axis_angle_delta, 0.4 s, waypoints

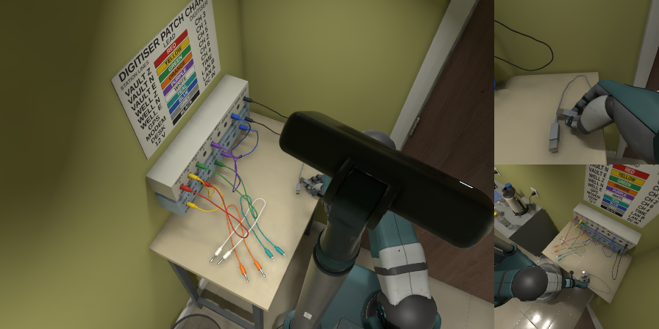R 453 359 862, 9 74 -66, 99 -11 1, 2, tips 17 35 124, 16 59 126, 7 45 63. Base. Camera -248 170 2004, 48 31 -82, 49 -87 -4

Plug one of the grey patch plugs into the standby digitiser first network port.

position: -0.2 0.0 -0.5; rotation: 0.94 -0.13 -0.31 17.9; gripper: 0.0; thumb: 0.0 0.9 -0.3; index: 0.2 -1.0 -0.3; middle: 0.0 0.0 0.0
